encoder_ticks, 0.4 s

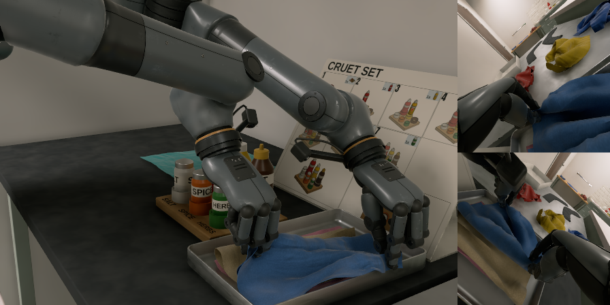R joints 76 21 -86 69 -130 79 -73, 575 24 55, -6 5 -100, 82 -57 -8, 0, tips 16 42 122, 24 54 123, 6 45 63, -14 43 56. L joints 69 24 -84 40 108 -23 -26, 765 88 43, 13 -8 -99, -75 64 -15, 0, tips 16 -37 124, 24 -52 125, 6 -44 72, -13 -41 64. Torso joints 709. Base. Camera 749 -625 390, -29 91 -28, 95 31 1
2908,2291,1067,2838,570,2943,1220,0,16,42,122,24,54,123,6,45,63,-14,43,56,2831,2323,1096,2502,3275,1787,1750,0,16,-37,124,24,-52,125,6,-44,72,-13,-41,64,709,0,0,2048

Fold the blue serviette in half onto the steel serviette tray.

2908,2292,1067,2839,570,2943,1220,0,19,56,116,23,40,117,6,45,63,-13,43,56,2857,2369,1052,2579,3252,1800,1827,0,19,-59,117,23,-33,117,6,-44,69,-13,-41,61,709,0,0,2048
